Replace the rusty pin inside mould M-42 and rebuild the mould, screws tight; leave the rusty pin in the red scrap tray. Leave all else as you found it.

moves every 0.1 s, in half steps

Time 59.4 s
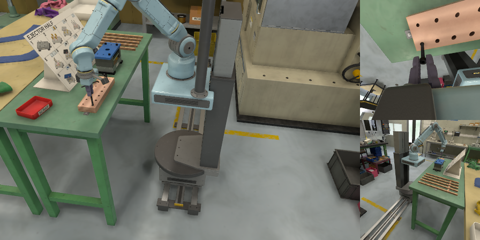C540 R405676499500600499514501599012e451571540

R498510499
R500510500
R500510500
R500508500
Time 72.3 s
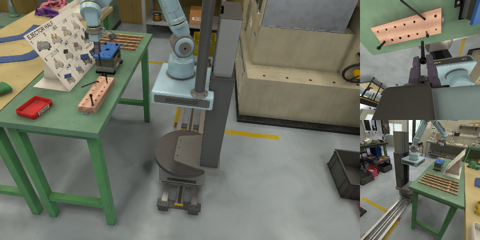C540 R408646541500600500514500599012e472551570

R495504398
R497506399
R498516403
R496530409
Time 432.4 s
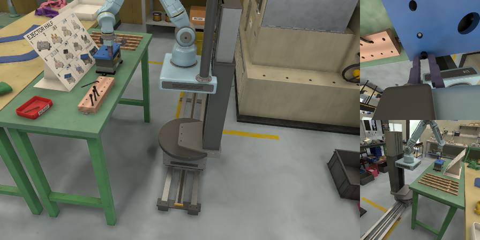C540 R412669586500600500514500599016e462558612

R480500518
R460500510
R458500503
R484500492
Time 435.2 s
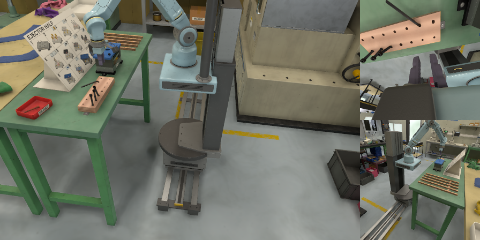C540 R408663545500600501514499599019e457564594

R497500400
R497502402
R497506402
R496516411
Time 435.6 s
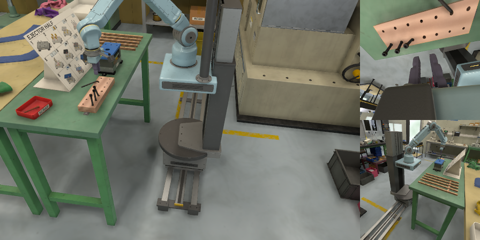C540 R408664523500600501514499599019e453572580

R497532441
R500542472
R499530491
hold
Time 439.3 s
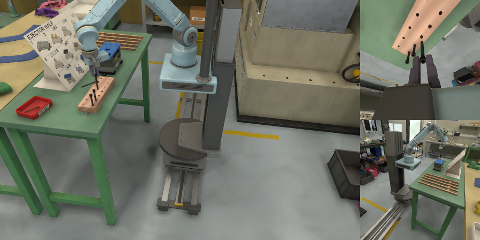C540 R407660519500600500571500570011e457574572

R501410503500462500500
R501416515503464499500
R497436548503468499500
R493460581500474500500
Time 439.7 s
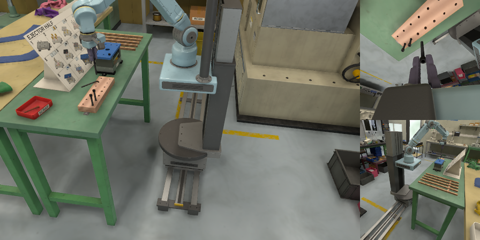C540 R406644526500600501550499586011e460567579

R488482603500480500500
R489494607500486500500
R490500605500488500500e512472564
R488500609500488500500
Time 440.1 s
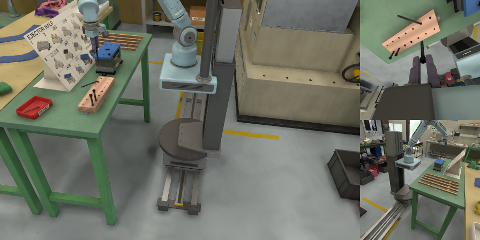C540 R404642550499600500540500592011e464560593

R488500609501488498500
R491500608501488498500
R489500607500488500500
R488500609500488500500
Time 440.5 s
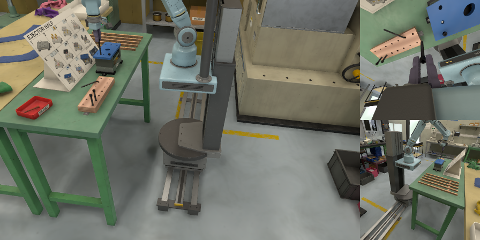C540 R401642573500600500531500595011e467556605

R488500609500488500500
R489500607502488501500
R489500607502488501500
R489500607500488500500
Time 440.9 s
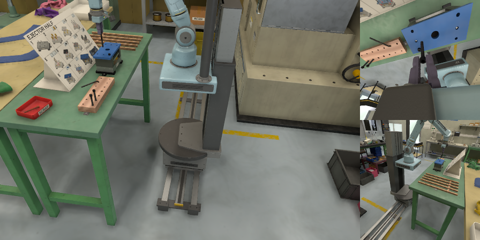C540 R399642597500600500522500598011e470554614

R489500607500488500500
R488502603500490500500
R493510581500492500500
R493516557500494500500
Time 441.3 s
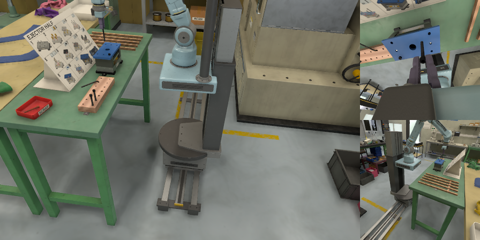C540 R397644617500600500515500599011e469554621

R497512529
hold
hold
hold
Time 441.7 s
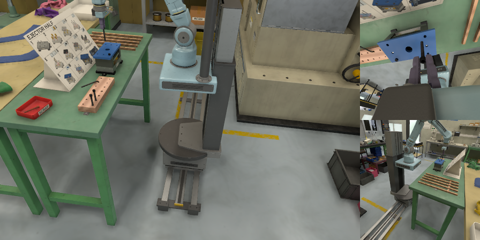C540 R397645619500600500514500599011e469554623

hold
R499504502502500501500
R498508506
R499510508
R501508509499500502500
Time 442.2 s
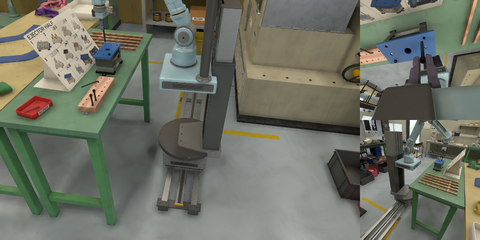C540 R397646620499600501514499599011e468554623

R500508506501500503500
R500508506501500503500
R500510506
R500510506
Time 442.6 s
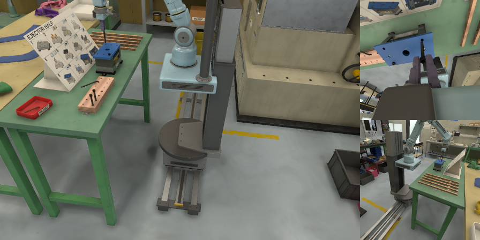C540 R397648622498600501514499599011e468555624

R499510502
R500510500
R501510498
R500512500
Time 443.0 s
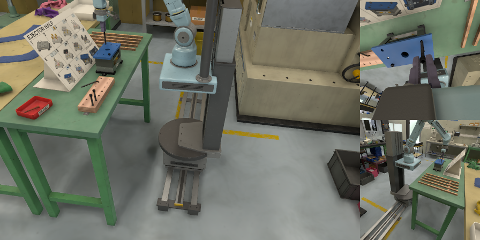C540 R397651622498600501514499599011e467555624

R500512500
R500512500
R500512500
R500510500
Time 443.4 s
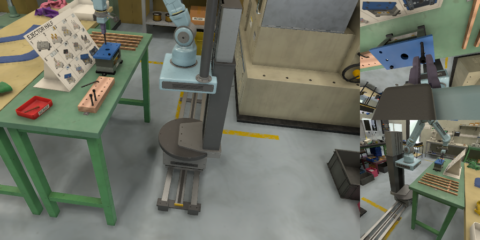C540 R396653622498600501514499599011e465556624

R500508500
hold
hold
R500502500
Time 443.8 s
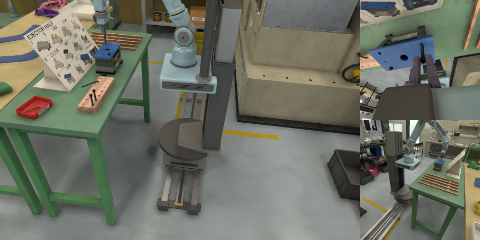C540 R397654622498600501514499599011e465556624

R500516500501500498500
R500534500500500496500
R500544500
R500546500
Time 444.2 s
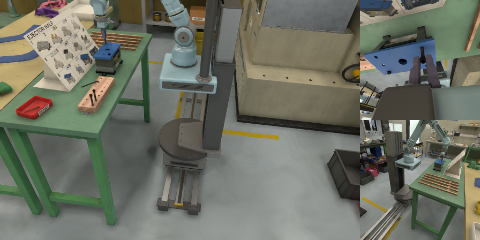C540 R396661622500600501514499599011e461559625

R501536498
R501526498
R501514498
R499508497498500499510
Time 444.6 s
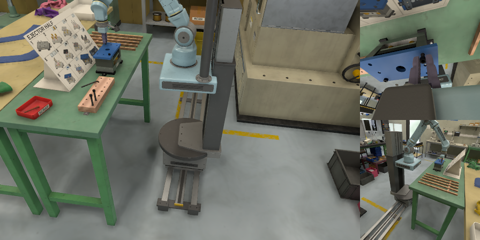C540 R397667622500600501514499599011e458561625

R499504497498500499504
hold
R500500500
R500502500
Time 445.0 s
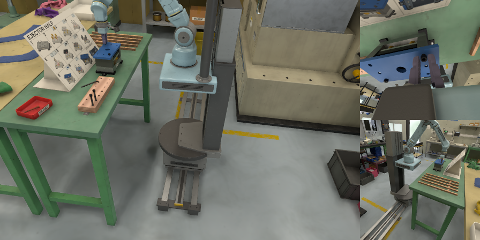C540 R396667622500600500514500599016e457561625

hold
hold
hold
R495504502
R489508502
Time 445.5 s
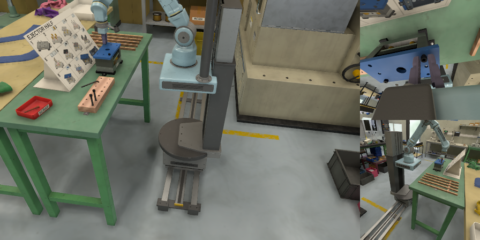C540 R396668622500600500514500599016e456561625

R484508496
R491504490
R514502491
R535502492500498500500
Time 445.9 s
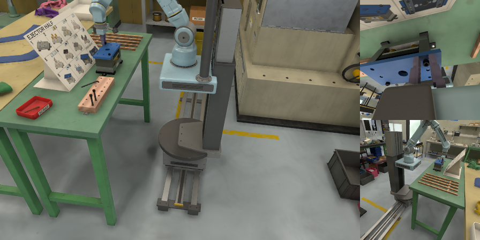C540 R395669621500600500514500599017e455562624

R536500501
R514500514
R481500516
R461500513
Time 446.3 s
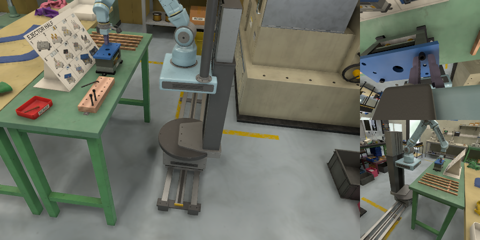C540 R398669622500600500513500599016e457561625

R464500503
R487500491
R519500484
R538500489e523484500
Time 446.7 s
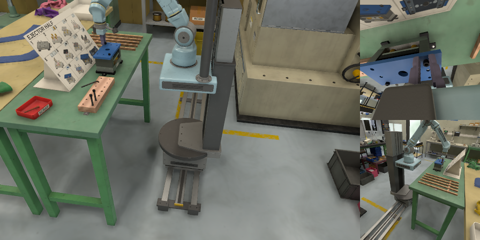C540 R395669621500600500514500599017e455562625

R535500503
R514500514
R481500516
R461500513
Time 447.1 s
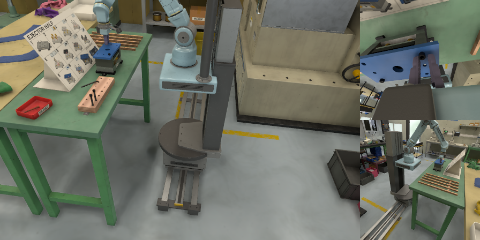C540 R398669622500600500513500599016e457561626

R463500503
R487500491
R520500482
R538500489
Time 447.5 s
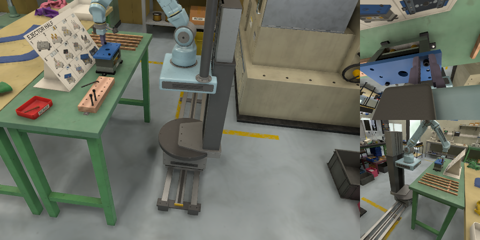C540 R395669621500600501513499599017e455562625

R535500503
R514498514
R480500518
R459500512
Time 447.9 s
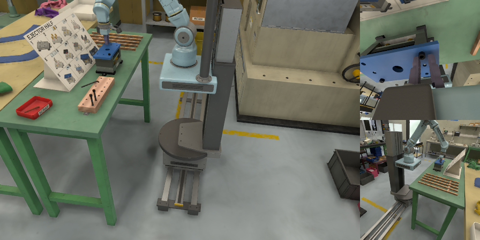C540 R398669622500600500513500599016e457561626

R463500503
R487500491
R520500482
R538500489
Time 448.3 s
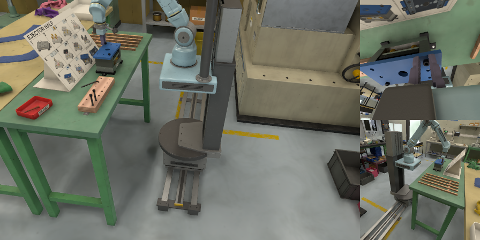C540 R395669621500600501513500599017e455562625

R537500504
R514498514
R480500518
R459500512
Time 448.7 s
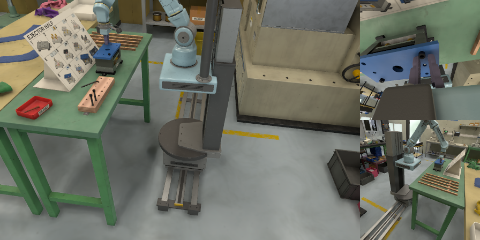C540 R398669622500600500513500599016e457561626

R463500503
R487500491
R519500484
R538500489
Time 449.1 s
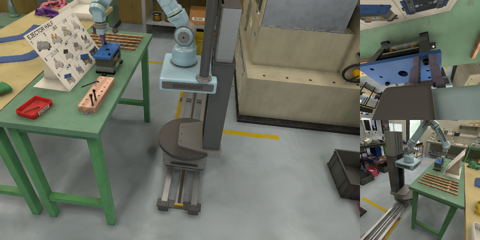C540 R395669621500600501513500599017e455562625

R536500501
R512500513
R480500518
R461500513
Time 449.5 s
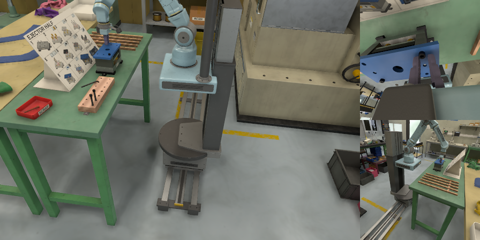C540 R398669622500600500513500599016e457561626

R463500503
R487500491
R519500484
R538500489
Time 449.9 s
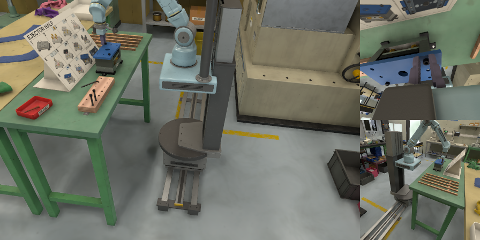C540 R395669621500600500513500599017e455562625

R535500503
R514500514
R480500518
R459500512
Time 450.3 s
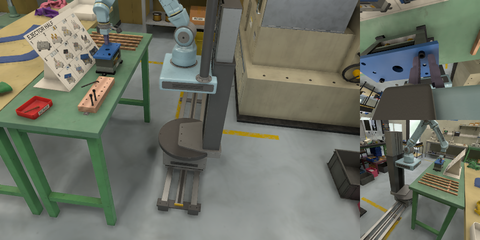C540 R399669622501600500513500599016e457561626

R461502502
R480502490
R505502491
R519500501
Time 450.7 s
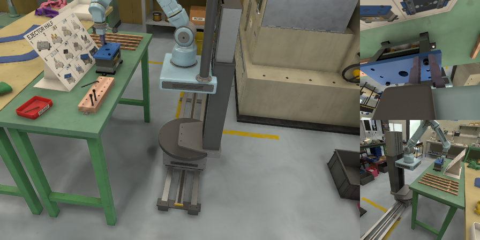C540 R394669621500600500513500599016e455562625

R519500505
hold
hold
R500500500
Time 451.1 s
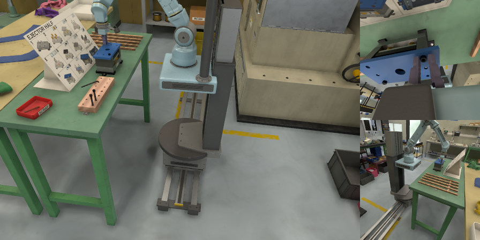C540 R397669622500600500513500599016e456562625

R500496496
R500478483
R503460465500500500503
R508468430
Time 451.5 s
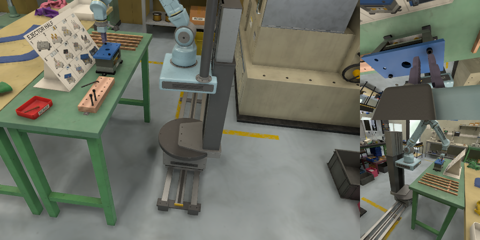C540 R397663616500600500514500599018e459560623

R508488402
R507500391
R509500392
R510500390
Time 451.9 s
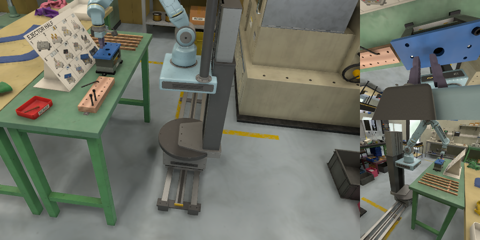C540 R399663593500600501514499599019e459559613

R510500390
R510500390e491510456
R509500392
R509500392
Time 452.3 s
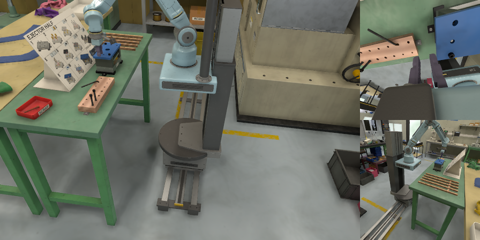C540 R401663569500600501514499599019e457561602

R508500390
R509500392
R509500392
R509500392
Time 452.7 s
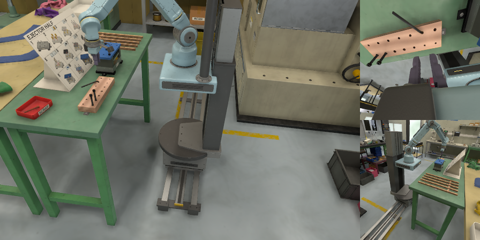C540 R403663545500600501514499599019e456566590

R507500391500502500500
R507500391
R510500390
R509504392
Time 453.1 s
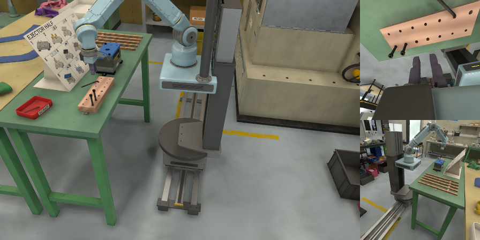C540 R405663521500600501514499599019e454573576

R508512400
R505532431
R502544467
R500532489
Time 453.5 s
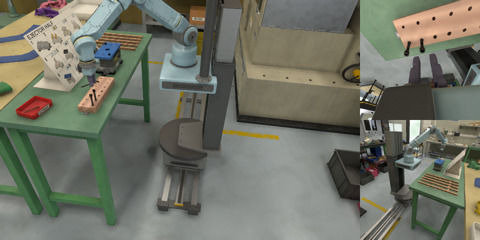C540 R406670508500600501514499599019e452582565

hold
hold
R500500500
R500502500
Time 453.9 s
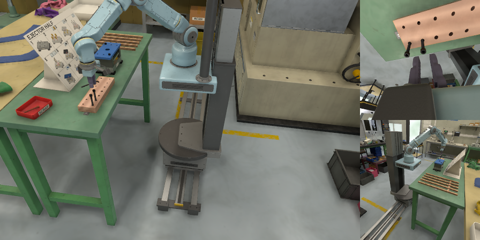C540 R406670508500600501514499599019e452583564

R500512500
R502522501
R500524500
R500522500
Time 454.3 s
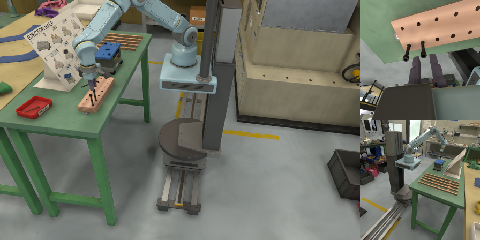C540 R406674508500600501514499599019e451584564

R500520500
R501516503
R500508504
R500502504
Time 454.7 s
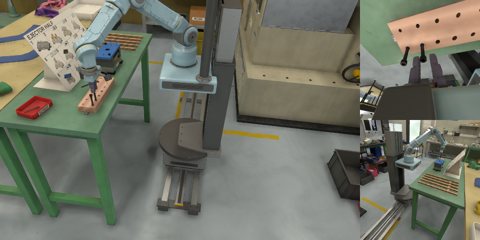C540 R406677508500600501514499599019e450585563

hold
hold
R500500500500500500488
hold
hold
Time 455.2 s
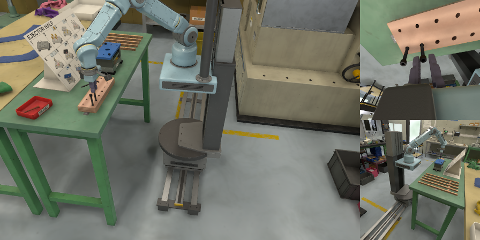C540 R406677508500600501514499599013e451585563

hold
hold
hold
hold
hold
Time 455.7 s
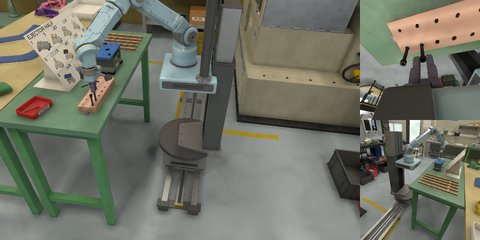C540 R406677508500600501514499599012e451585563

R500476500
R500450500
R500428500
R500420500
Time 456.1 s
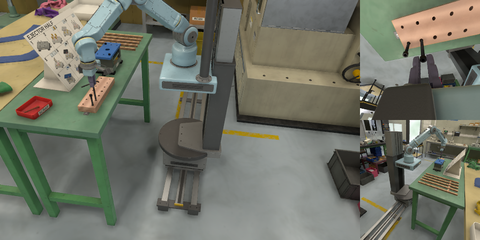C540 R406668508500600501514499599013e453581565

R500408500
R500400504e519468524
R503410531e519460539
R504430562
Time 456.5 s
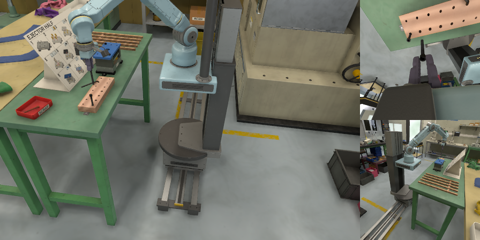C540 R406648511500600501514499599012e457573571

R505460588
R506486601
R506500607500498500500
R507502610
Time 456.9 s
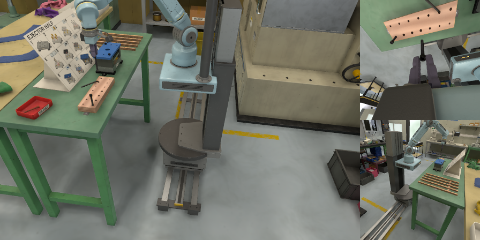C540 R407642529500600500514500599012e463563585

R507500610
R506500607
R506500607
R506500607
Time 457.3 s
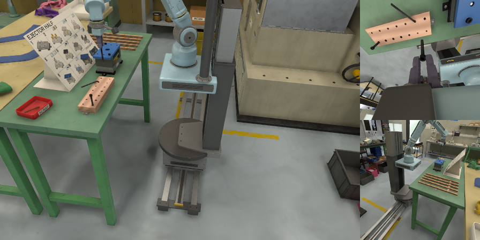C540 R409643556500600500514500599012e470555598

R506500607
R508500608
R506500607
R507500605
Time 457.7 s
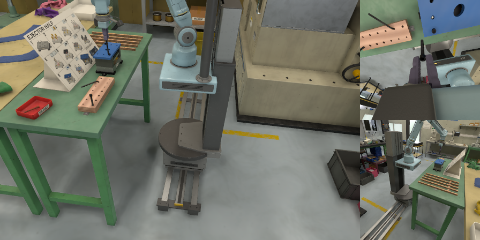C540 R411643580500600500514500599012e477551607

R507500605
R506500607
R506500607
R507502605
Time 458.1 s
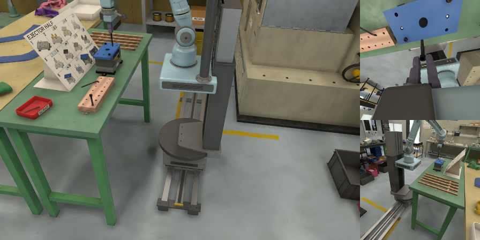C540 R412643603500600500514500599012e481549615

R505510583
R504518557
R502514529
hold
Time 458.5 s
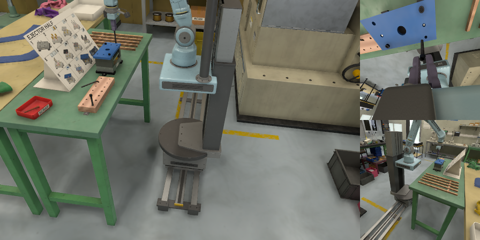C540 R413645617500600500514500599012e482549618

hold
hold
hold
R499502504
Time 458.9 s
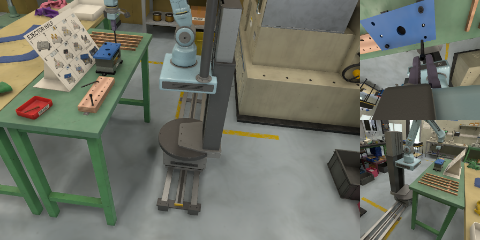C540 R413645617500600500514500599012e482549618

R500506506
R501508509
R502508507497500501500
R502508507
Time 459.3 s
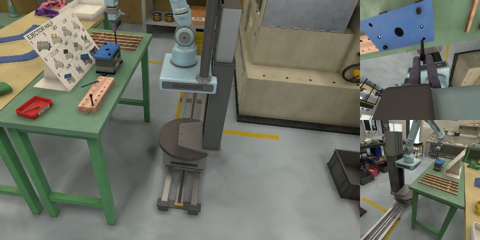C540 R413647619499600499514501599012e481549619

R501508509
R501508509
R500508506
R499510502
